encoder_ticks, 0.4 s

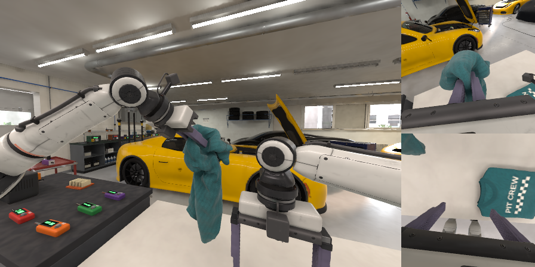R joints 111 10 -88 82 110 -98 73, 441 2 271, 0 0 -100, 0 -100 0, 128. L joints 127 53 -80 103 84 -76 41, 559 207 527, 84 -22 -50, -25 -97 0, 15. Torso joints 342. Base. Head 23 3. Camera 154 36 580, 92 39 -5, 39 -92 0
3315,2165,1044,2978,3301,930,2881,128,3489,2651,1143,3220,2999,1185,2509,15,342,0,0,2048,2309,2082

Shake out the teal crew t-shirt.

3316,2165,1045,2977,3302,929,2881,128,3590,2515,1169,2957,3067,1093,2383,8,341,0,0,2048,2308,2083
